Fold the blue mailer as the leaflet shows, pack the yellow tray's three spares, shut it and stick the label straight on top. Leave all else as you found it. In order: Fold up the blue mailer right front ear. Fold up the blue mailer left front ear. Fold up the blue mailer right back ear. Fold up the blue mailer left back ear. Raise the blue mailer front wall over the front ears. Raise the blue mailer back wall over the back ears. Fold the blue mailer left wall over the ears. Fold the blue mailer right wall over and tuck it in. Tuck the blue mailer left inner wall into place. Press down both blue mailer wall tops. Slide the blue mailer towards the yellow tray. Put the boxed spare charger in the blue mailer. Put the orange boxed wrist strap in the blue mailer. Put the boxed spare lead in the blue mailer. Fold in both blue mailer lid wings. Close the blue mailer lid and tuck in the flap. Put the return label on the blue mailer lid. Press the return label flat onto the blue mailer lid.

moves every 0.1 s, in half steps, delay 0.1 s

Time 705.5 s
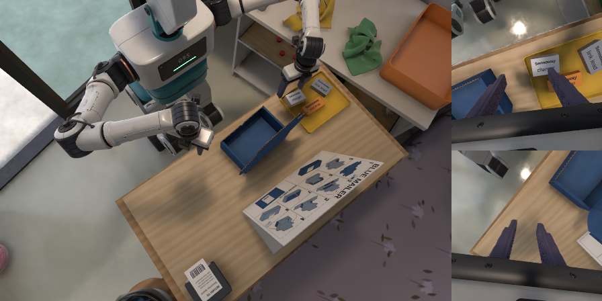C573 R487726318501600501594500465040e415678309 L579748388500600500590500544085e582691462

R500500500498498499500 L553522519
R500500500500500500500 L517506507
hold
hold
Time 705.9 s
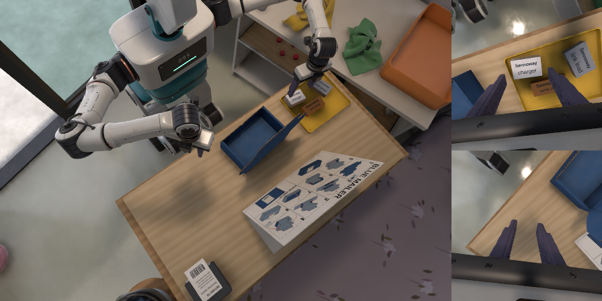C573 R487726316500600500595500470040e415679309 L592753392500600500589500546085e583696466

L500500500
hold
L500516500
L500544500
L500560500
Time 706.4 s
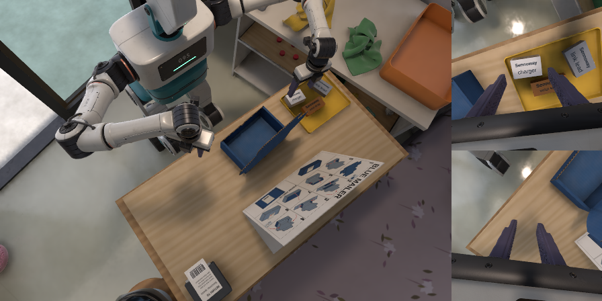C573 R487726316500600500595500470040e415678309 L592754392500600500589500546085e583696466

L500558500
L500550500
L500542500e501508503
L500530500
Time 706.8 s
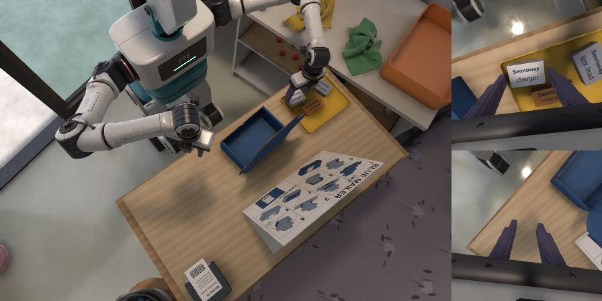C573 R487726316500600500595500470040e415678309 L592767392500600500589500546085e584700466

hold
L500502500
hold
hold
L500500500500500500481
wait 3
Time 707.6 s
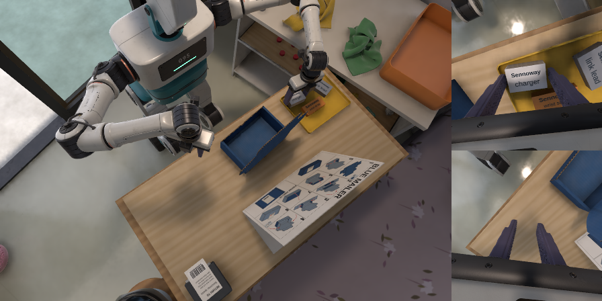C573 R487726316500600500595500470040e415679309 L592771392500600500589500546085e584701466

hold
hold
L498474499
L497428496500500500492
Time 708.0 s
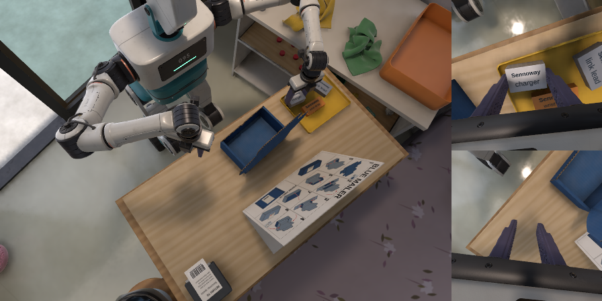C573 R487726316500600500595500470040e415679309 L592771392500600500589500546073e584701466

L483400484500496500500
L461404466500492500500e493454462
R500500500 L441424449500490500500e490450450
L429442438500488500500
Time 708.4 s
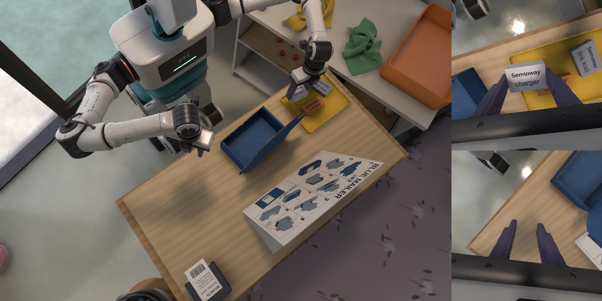C573 R487726316500600500595500470040e415679309 L588753388500600500588500548073e582694463

L421458432500486500500
L416470427499486502500
L415480424499486502500e475466422
L415492426499484502500
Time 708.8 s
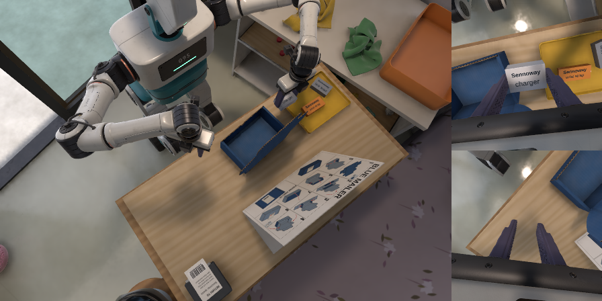C573 R487726316500600500595500470040e415679309 L571742373500600500582500557073e580685447

L416508427500484500500
L420530429498486499500
L440532446497490501500
L472516476
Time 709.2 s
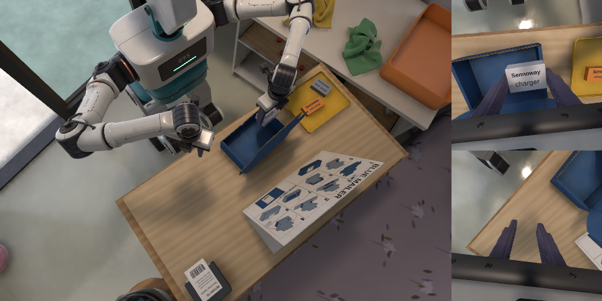C573 R487726316500600500595500470040e415679309 L555743359501600501576499565073e573681428

hold
hold
hold
L500540500e504510497
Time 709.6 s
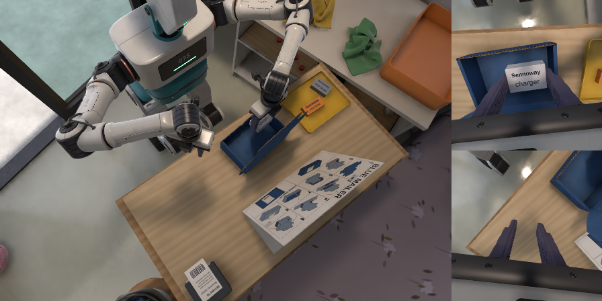C573 R488726316500600500595500470040e415679309 L549746354500600500574500568073e572682425

L500578500e509524496
L502592501e513534493
L502584501e513534493
L500568500
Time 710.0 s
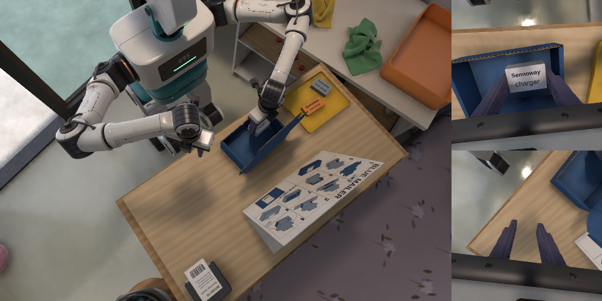C573 R487726316500600500595500470040e415679309 L549760354500600500574500568073e574686424

L500546500
L500522500
L500506500
hold
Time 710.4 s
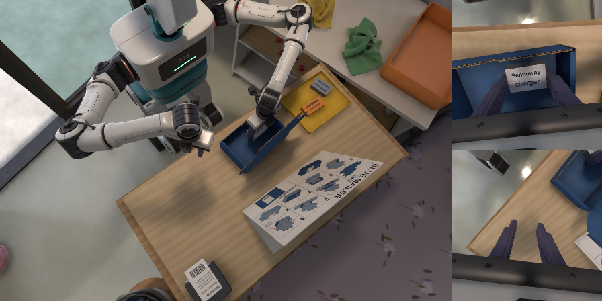C573 R487726316500600500595500470040e415679309 L549771354500600500574500568073e575691423

hold
L500500500500500500512
hold
hold
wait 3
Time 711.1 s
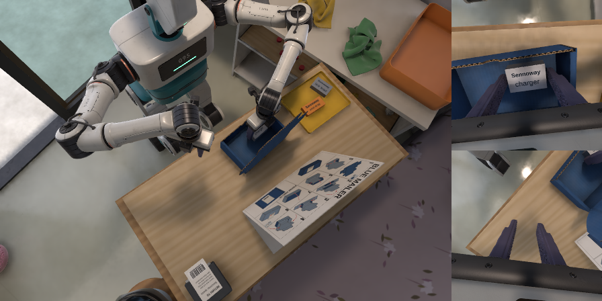C573 R487726316500600500595500470040e415679309 L549771354500600500574500568085e575691423

L500472500
L500422500
L507390504
L520386510e488452523
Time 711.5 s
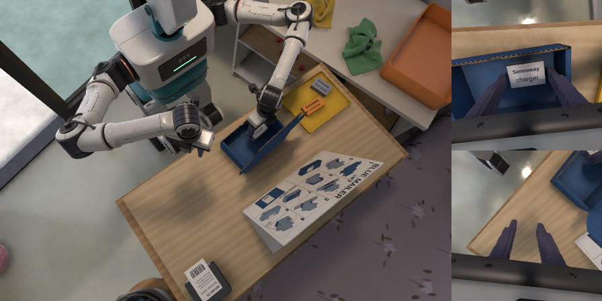C573 R488726316500600500595500470040e415679309 L549766354500600500574500567085e575688424

L545412521497502496500
L580454537494506495500
L606490548492508494500
L614508550492508494500
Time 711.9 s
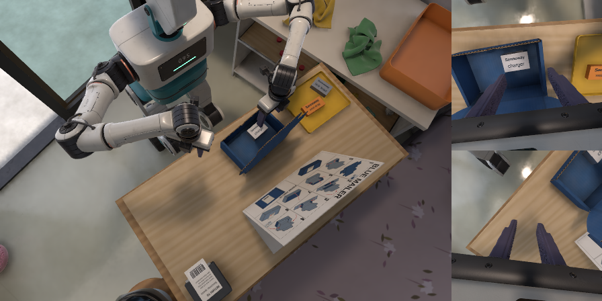C573 R487726316500600500595500470040e415679309 L559744359502600497575500566085e575682434

L609516550492506494500e524526576
L607518549493506492500e518526573
L609520550493506492500e515530566
L609526550493506492500e511532565
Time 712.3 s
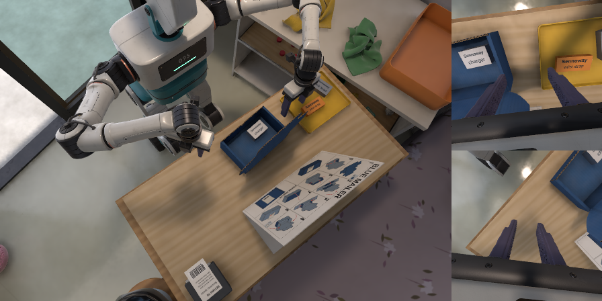C573 R487726316500600500595500470040e415679309 L580746369506599491578501562085e581688451

L607534547492506494500e508534558
L604542547492506494500e505536555
L578536536495506493500
L536516517
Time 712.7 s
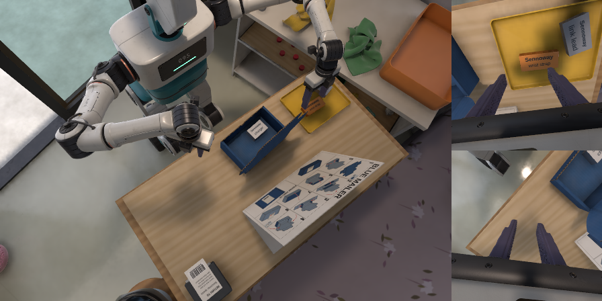C573 R487726316500600500595500470040e415679309 L607754381510598484582501558085e583696465

hold
hold
hold
hold
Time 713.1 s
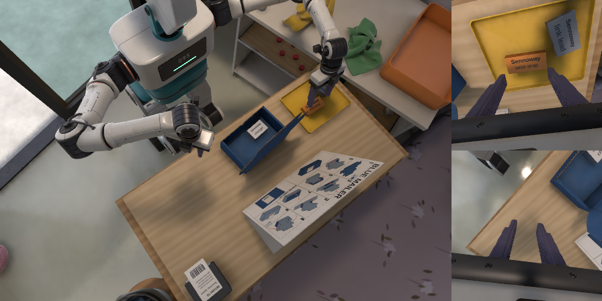C573 R487726316500600500595500470040e415679309 L611756383512598483583500556085e583698467

L500522500500500500526
L501546498
L502556501
L502554501
